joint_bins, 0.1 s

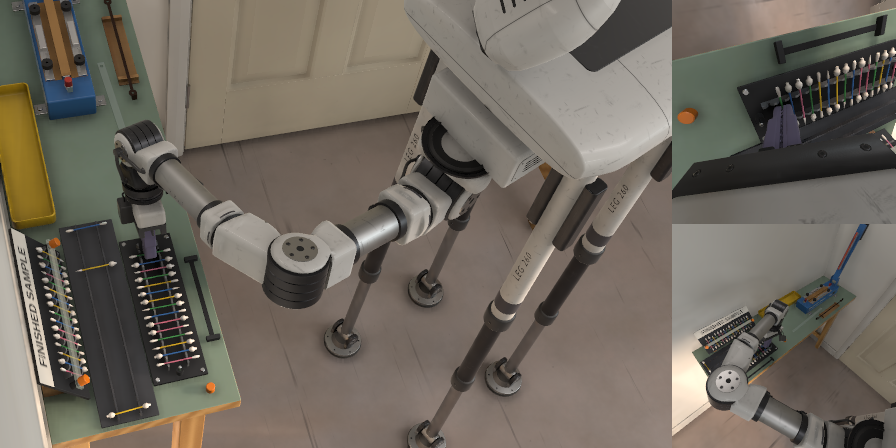R joints -10 103 99 101 86 97 111, 660 -257 829, 12 32 -94, 33 88 34, 1. Torso joints 548. Camera 1195 551 2441, -44 -34 -83, -77 62 15

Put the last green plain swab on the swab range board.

128 128 128 128 128 128 129 1 128
